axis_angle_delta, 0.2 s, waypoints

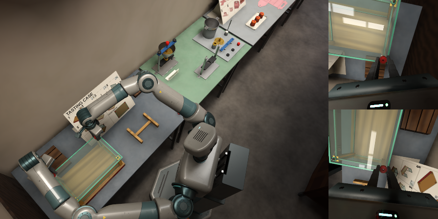R 642 30 182, 0 0 -100, 95 -32 0, 25. L 755 309 183, 0 0 -100, 6 100 0, 26. Base. Camera 175 399 1437, 11 -47 -87, -94 -33 6

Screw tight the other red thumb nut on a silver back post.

right position: 0.0 0.0 0.1; rotation: -0.01 0.01 1.00 5.8; gripper: 0.0
left position: -0.1 0.0 0.0; rotation: -0.01 0.01 1.00 5.7; gripper: 0.0
base: 0.0 0.0 0.0
